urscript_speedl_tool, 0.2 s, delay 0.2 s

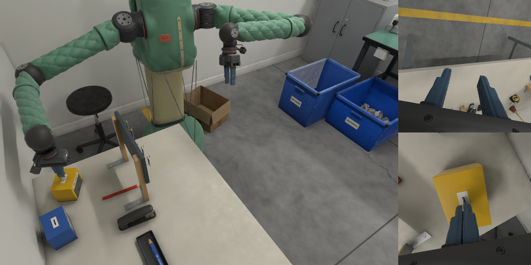R -548 864 643, 0 100 1, -99 0 -11, 0. L 150 671 1029, 7 91 -41, 38 -41 -83, 42. Base. Camera 985, 1 70 72, 100 -1 0

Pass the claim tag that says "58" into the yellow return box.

speedl(in_tool([-0.004, 0.001, 0.022, 0.00, 0.00, 0.00]), a=5) # right
rq_move(255) # right
speedl(in_tool([0.000, 0.000, 0.000, 0.00, 0.00, 0.00]), a=5) # left
rq_move(158) # left
set_base([0.000, 0.000, 0.00])
